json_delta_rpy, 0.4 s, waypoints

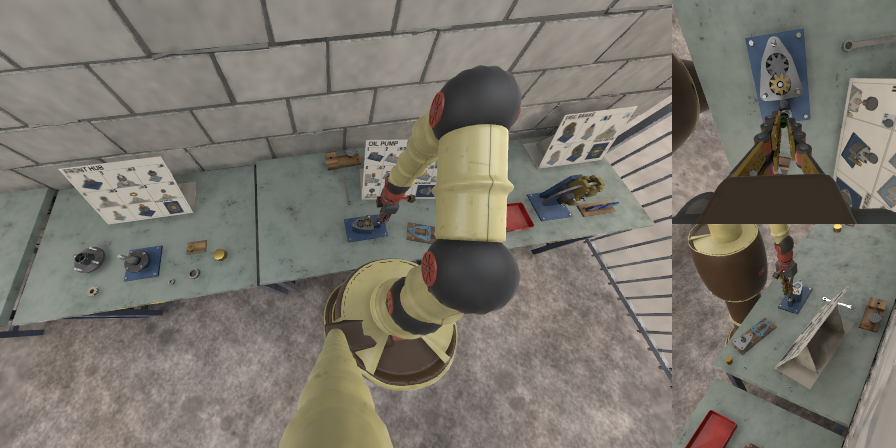R 408 -69 119, 0 0 -100, 100 -6 0, 10. Base. Camera 34 184 1027, 37 -5 -93, -12 -99 0

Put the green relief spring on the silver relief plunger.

{"arm": {"position": {"x": 2.2, "y": 0.2, "z": -1.5}, "grip": 0.06}, "base": {"forward": 0.1, "left": 0.1, "turn_left": 0.0}}
